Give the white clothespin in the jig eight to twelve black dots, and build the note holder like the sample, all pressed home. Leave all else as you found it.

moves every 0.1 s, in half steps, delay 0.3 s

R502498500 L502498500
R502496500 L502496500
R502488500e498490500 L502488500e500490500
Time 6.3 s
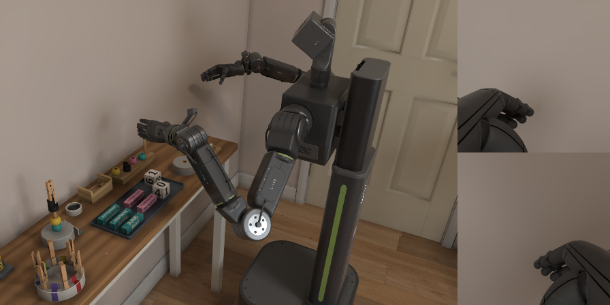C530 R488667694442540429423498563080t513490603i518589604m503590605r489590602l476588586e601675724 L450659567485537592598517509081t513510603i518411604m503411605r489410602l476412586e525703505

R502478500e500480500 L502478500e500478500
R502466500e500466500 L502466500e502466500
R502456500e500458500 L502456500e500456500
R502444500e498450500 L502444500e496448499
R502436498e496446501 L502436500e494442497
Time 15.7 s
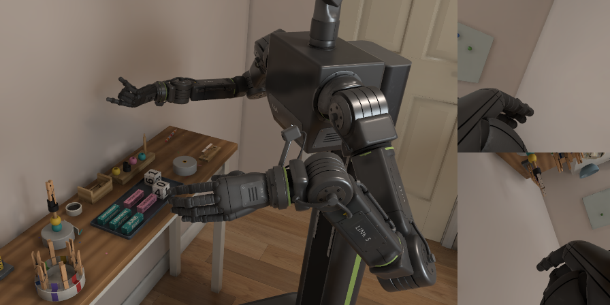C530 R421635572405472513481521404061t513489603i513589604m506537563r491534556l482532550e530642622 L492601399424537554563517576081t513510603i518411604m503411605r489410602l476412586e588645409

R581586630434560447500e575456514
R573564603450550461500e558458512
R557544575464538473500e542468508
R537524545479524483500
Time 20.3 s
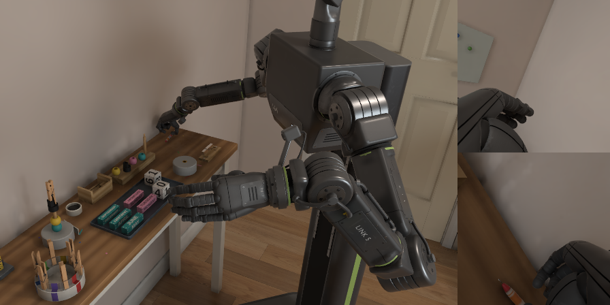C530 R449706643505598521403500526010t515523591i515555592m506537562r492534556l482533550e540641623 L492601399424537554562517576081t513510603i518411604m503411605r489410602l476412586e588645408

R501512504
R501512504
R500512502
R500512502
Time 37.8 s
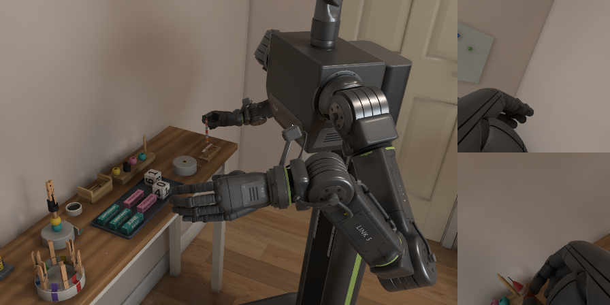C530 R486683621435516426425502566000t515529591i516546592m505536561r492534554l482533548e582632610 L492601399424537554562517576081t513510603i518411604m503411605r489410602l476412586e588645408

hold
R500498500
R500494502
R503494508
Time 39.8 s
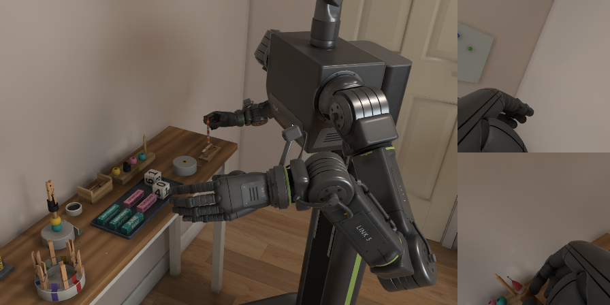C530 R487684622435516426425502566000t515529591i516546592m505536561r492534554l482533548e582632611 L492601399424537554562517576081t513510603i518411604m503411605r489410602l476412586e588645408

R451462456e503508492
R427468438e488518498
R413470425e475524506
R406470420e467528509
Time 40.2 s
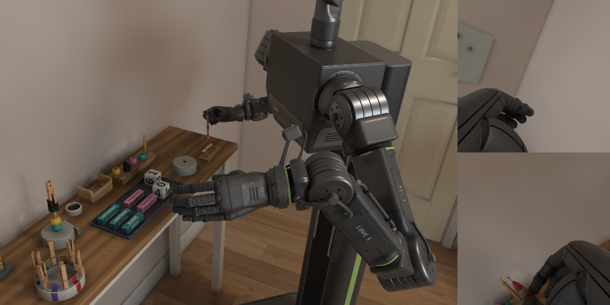C530 R486678621435516426425502566000t515529591i516546592m505536561r492534554l482533548e584630610 L492601399424537554562517576081t513510603i518411604m503411605r489410602l476412586e588645408

R405470416e457530512
R405468416e449534513
R405470416e441538512
R407476414
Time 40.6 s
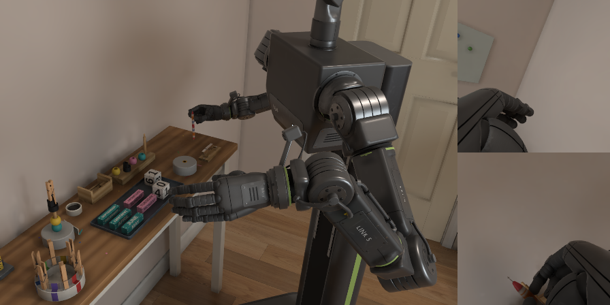C530 R472673610435516426425502566000t515529591i516546592m505536561r492534554l482533548e581633611 L492601399424537554562517576081t513510603i518411604m503411605r489410602l476412586e588645408

R409482412
R410490408
R412496405
R412500405502500498500
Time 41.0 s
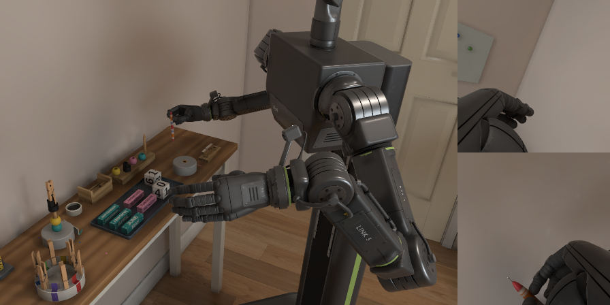C530 R455668595435516426425502566000t515529591i516546592m505536561r492534554l482533548e571640613 L492601399424537554562517576081t513510603i518411604m503411605r489410602l476412586e588645408

R412500405
R414500405
R414500403e401548455
R414502403
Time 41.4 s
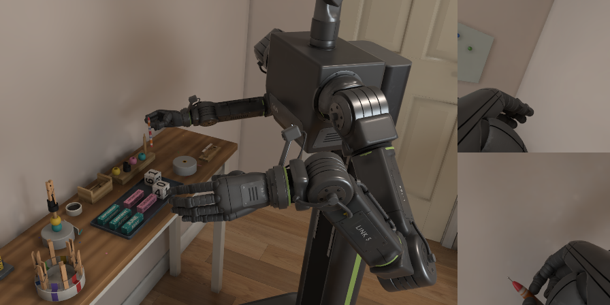C530 R438667579435516426425502566000t515529591i516546592m505536561r492534554l482533548e557650610 L492601399424537554562517576081t513510603i518411604m503411605r489410602l476412586e588645408

R414502405
R414502405
R416504405
R420512402
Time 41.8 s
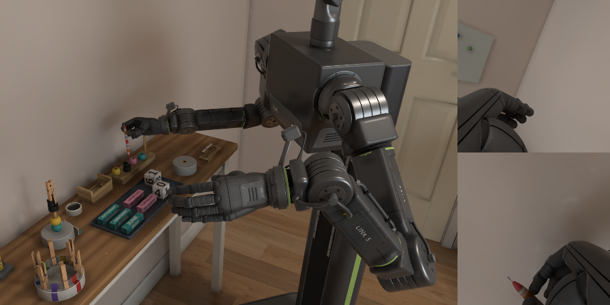C530 R423667563435517426425502566000t515529591i516546592m505536561r492534554l482533548e539660603 L492601399424537554562517576081t513510603i518411604m503411605r489410602l476412586e588645408

R423522400
R429536399500500498500e429512395
R435546398e434506390
R442554403
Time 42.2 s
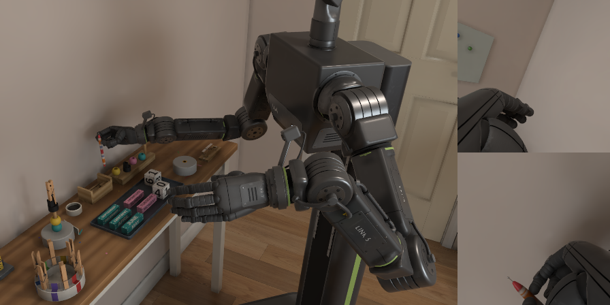C530 R407668546435517426425502566000t515529591i516546592m505536561r492534554l482533548e523665589 L492601399424537554562517576081t513510603i518411604m503411605r489410602l476412586e588645408

R451556412
R469550438
R487540465
R501526490
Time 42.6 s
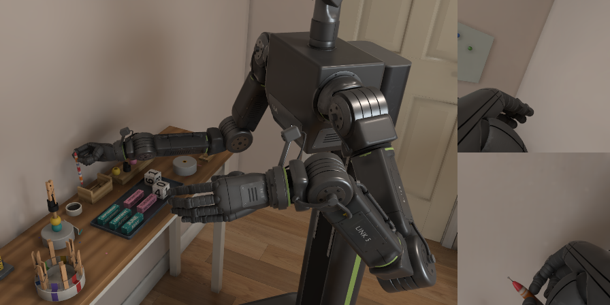C530 R394674529435517426425502566000t515529591i516546592m505536561r492534554l482533548e511667570 L492601399424537554562517576081t513510603i518411604m503411605r489410602l476412586e588646408

hold
hold
hold
hold
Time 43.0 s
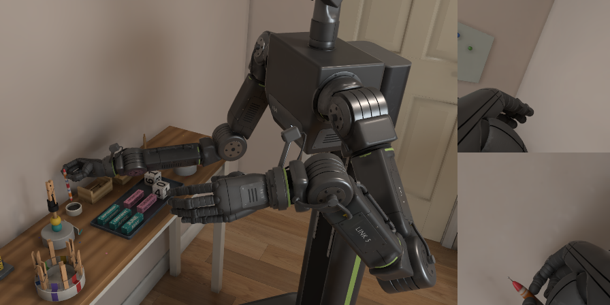C530 R390682521435517426425502566000t515529591i516546592m505536561r492534554l482533548e507666558 L492601399424537554562517576081t513510603i518411604m503411605r489410602l476412586e588646408

hold
hold
hold
R503498504
hold
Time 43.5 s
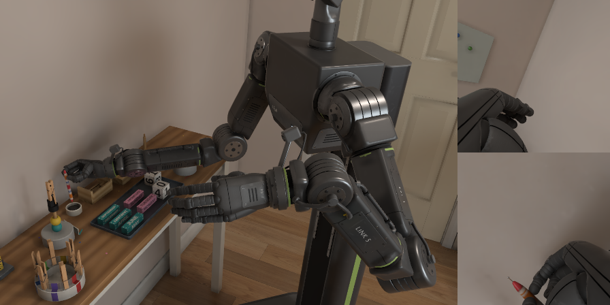C530 R390682521435517426425503566000t515529591i516546592m505536561r492534554l482533548e507666557 L492601399424537554562517576081t513510603i518411604m503411605r489410602l476412586e588646408

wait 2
R503512504
R503526504
R501534504
R501532504
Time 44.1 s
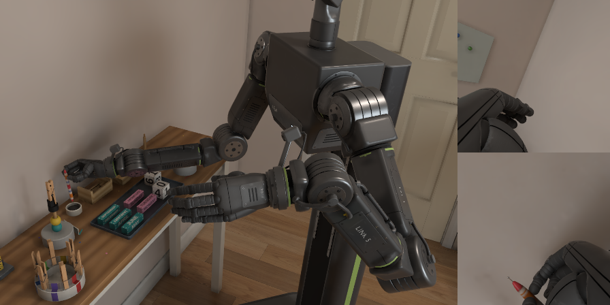C530 R390682521435517426425503566000t515529591i516546592m505536561r492534554l482533548e508666558 L492601399424537554562517576081t513510603i518411604m503411605r489410602l476412586e588646408

R502522502
R502508502
R501484504
R500464502
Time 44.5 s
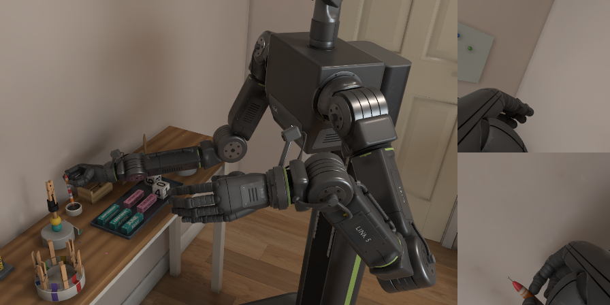C530 R390687522435517426425503566000t515529591i516546592m505536561r492534554l482533548e507666554 L492601399424537554562517576081t513510603i518411604m503411605r489410602l476412586e588646408

R501452504
R505448505
R525446517
R551444529e533510580
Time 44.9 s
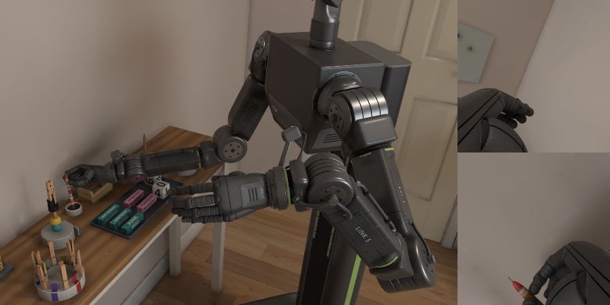C530 R390686522435517426425503566000t515529591i516546592m505536561r492534554l482533548e508666555 L492601399424537554563517576081t513510603i518411604m503411605r489410602l476412586e588646408

R575442544e554512597
R589440556e565506604
R595452570e575502601
R596468581e582494597
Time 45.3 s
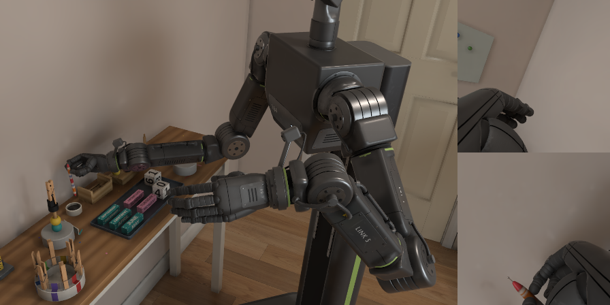C530 R394677524435518426425503567000t515529591i516546592m505536561r492534554l482533548e511667564 L492601399424537554563517576081t513510603i518411604m503411605r489410602l476412586e588646408

R593484590500498500500e590486592
R592490596e595478588
R591494598e598470581
R591494598e601464575
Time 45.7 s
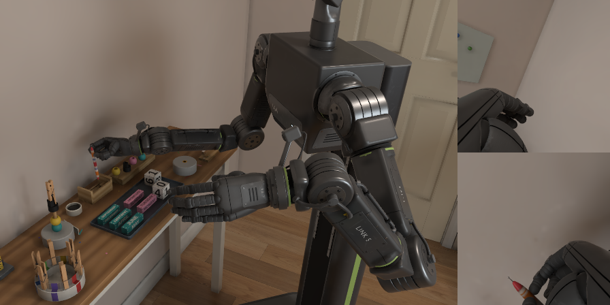C530 R410669535435518426425503567000t515529591i516546592m505536561r492534554l482533548e523668582 L492601399424537554563517576081t513510603i518411604m503411605r489410602l476412586e588646408

R591496598e602456566
R591496598e605450558
R591496598e606444548
R591496598e605440540
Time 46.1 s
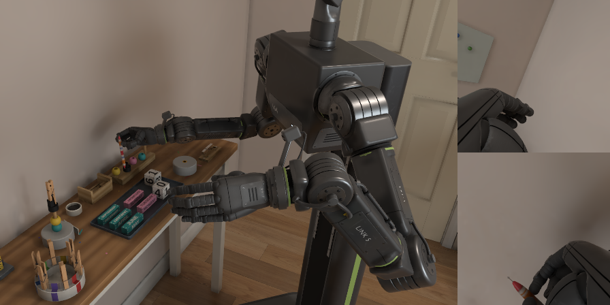C530 R426667550436518426425503566000t515529591i516546592m505536561r492534554l482533548e540663596 L492601399424537554563517576081t513510603i518411604m503411605r489410602l476412586e588645408

R593496598
R593496598
R591496600
R589500601
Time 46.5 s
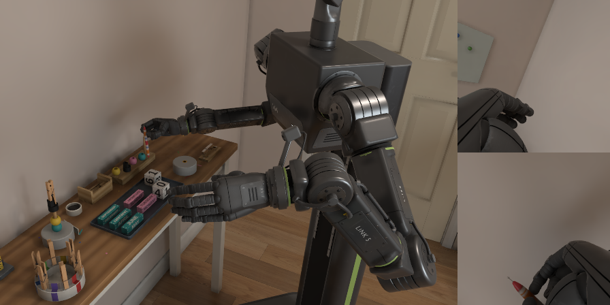C530 R442667567436518426425503566000t515529591i516546592m505536561r492534554l482533548e559654606 L492601399424537554563517576081t513510603i518411604m503411605r489410602l476412586e588645408

R587508603
R583518605
R580528606e549460489
R573536605
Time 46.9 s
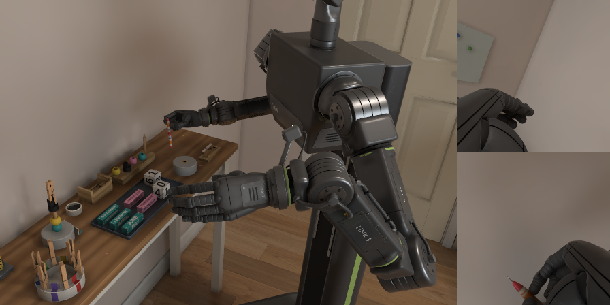C530 R458666583436518425425503566000t515529591i516546592m505536561r492534554l482533548e575641609 L492601399424537554563517576081t513510603i518411604m503411605r489410602l476412586e588645408

R569544603
R564546596
R546548568
R526546539
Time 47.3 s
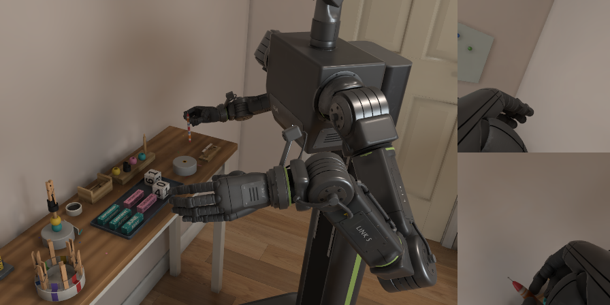C530 R472670600436518426425503566000t515529591i516546592m505536561r492534554l482533548e584633608 L492601399424537554563517576081t513510603i518411604m503411605r489410602l476412586e588646408

R508540515
R503528504500500500500
R500516500
hold
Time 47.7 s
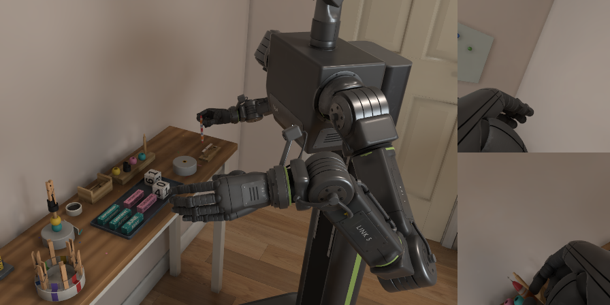C530 R482678613436518426425503566000t515529591i516546592m505536561r492534554l482533548e585633607 L492601399424537554563517576081t513510603i518411604m503411605r489410602l476412586e588646408

hold
hold
hold
hold
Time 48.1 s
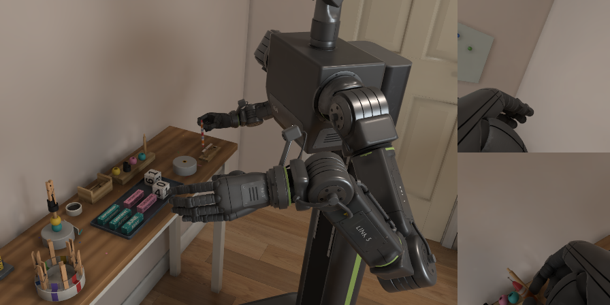C530 R482682614436517425425503566000t515529591i516546592m505536561r492534554l482533548e584635607 L492601399424537554562517576081t513510603i518411604m503411605r489410602l476412586e588646408

R498500500
hold
R498502498
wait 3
R502502500
R502506498
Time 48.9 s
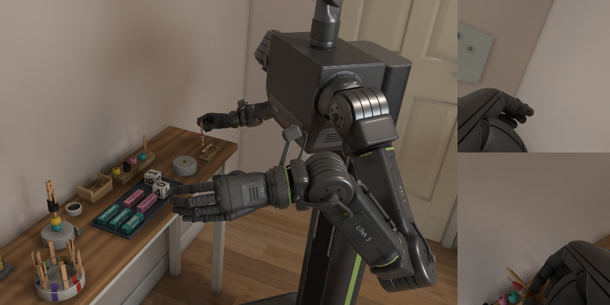C530 R482682613436518425425503566000t515529591i516546592m505536561r492534554l482533548e583635607 L492601399424537554562517576081t513510603i518411604m503411605r489410602l476412586e588646408

R502510498
R502512498
hold
hold
R500498502
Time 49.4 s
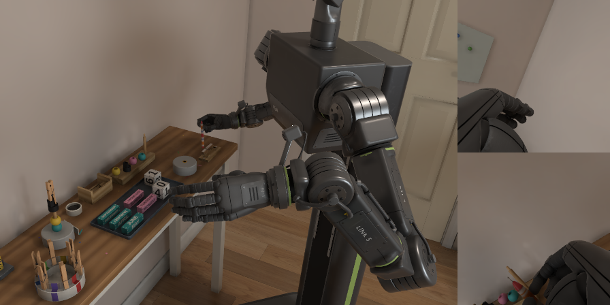C530 R482683613436518426425503566000t515529591i516546592m505536561r492534554l482533548e583635606 L492601399424537554562517576081t513510603i518411604m503411605r489410602l476412586e588646408

R500494502
R503492506
R505494509
hold
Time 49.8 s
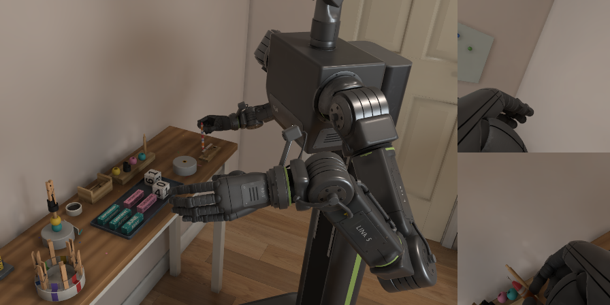C530 R482684613436518425425503566000t515529591i516546592m505536561r492534554l482533548e583636606 L492601399424537554562517576081t513510603i518411604m503411605r489410602l476412586e588646408

R503500506
hold
hold
hold
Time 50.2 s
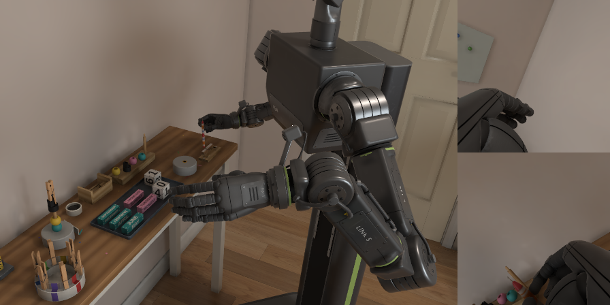C530 R483683614436518425425503566000t515529591i516546592m505536561r492534554l482533548e584635607 L492601399424537554562517576081t513510603i518411604m503411605r489410602l476412586e588646408

R500504500
R500508500
hold
hold
R500498500
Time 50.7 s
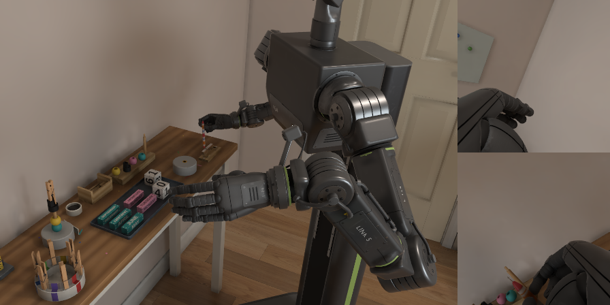C530 R483684614436518426425503566000t515529591i516546592m505536561r492534554l482533548e584635607 L492601399424537554562517576081t513510603i518411604m503411605r489410602l476412586e588646408

R500494502
R501492508
R502494512
R501498510
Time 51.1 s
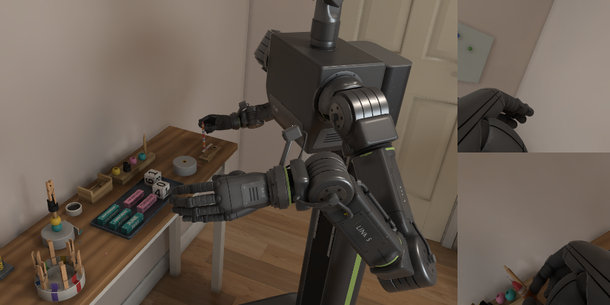C530 R483684614436518426425503566000t515529591i516546592m505536561r492534554l482533548e583635607 L492601399424537554562517576081t513510603i518411604m503411605r489410602l476412586e588646408

R501500506
hold
hold
hold
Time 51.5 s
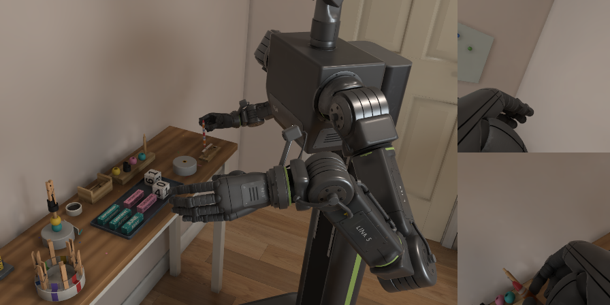C530 R483683616436518426425503566000t515529591i516546592m505536561r492534554l482533548e583635607 L492601399424537554562517576081t513510603i518411604m503411605r489410602l476412586e588646408

R500504500
R500508500
R500508500
hold
R500498500
R500490500
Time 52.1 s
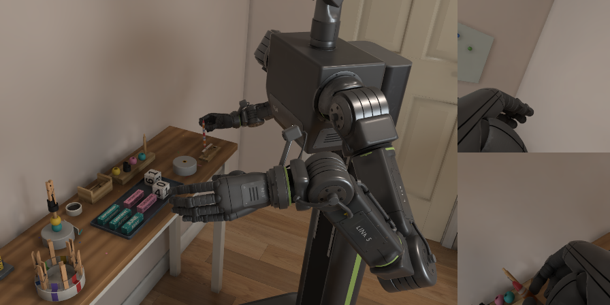C530 R483684616436518425425503566000t515529591i516546592m505536561r492534554l482533548e583635607 L492601399424537554562517576081t513510603i518411604m503411605r489410602l476412586e588646408

R498470500
R495452497e515476504
R475452479e507484505
R450460459e493502505
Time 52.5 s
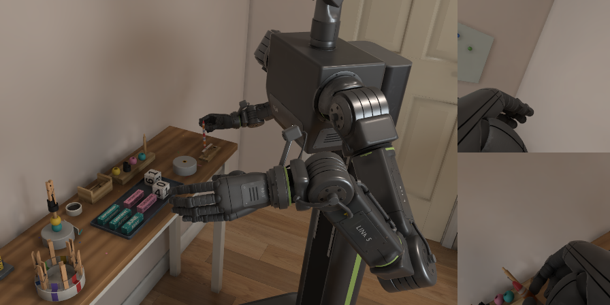C530 R483684616436518426425503566000t515529591i516546592m505536561r492534554l482533548e583635607 L492601399424537554562517576081t513510603i518411604m503411605r489410602l476412586e588646408

R424468436
R409468424
R402468419
R401468417
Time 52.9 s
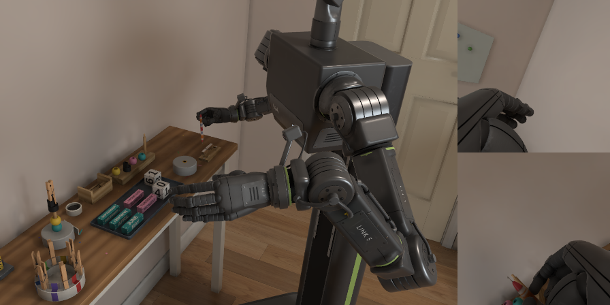C530 R479676613436518426425503566000t515529591i516546592m505536561r492534554l482533548e584632608 L492601399424537554562517576081t513510603i518411604m503411605r489410602l476412586e588645408

R403470415
R403472413
R405478410
R404484408
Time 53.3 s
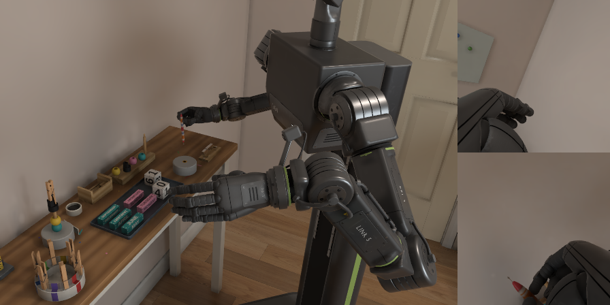C530 R463671599436517425425503566000t515529591i516546592m505536561r492534554l482533548e577637611 L492601399424537554562517576081t513510603i518411604m503411605r489410602l476412586e588645408

R406492406
R408498404500500500500
R410500404e397554468
R410500404
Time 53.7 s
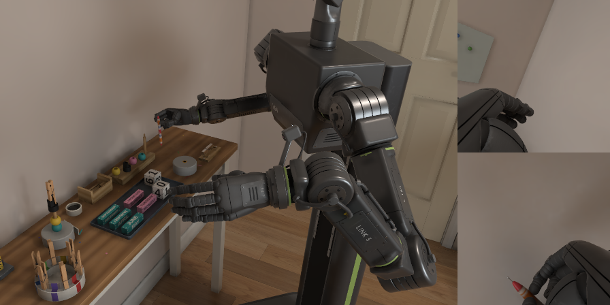C530 R445667584436517425425503566000t515529591i516546592m505536561r492534554l482533548e563646612 L492601399424537554562517576081t513510603i518411604m503411605r489410602l476412586e588645408

R410500404
R410502404
R409502402
R409502402e399530425
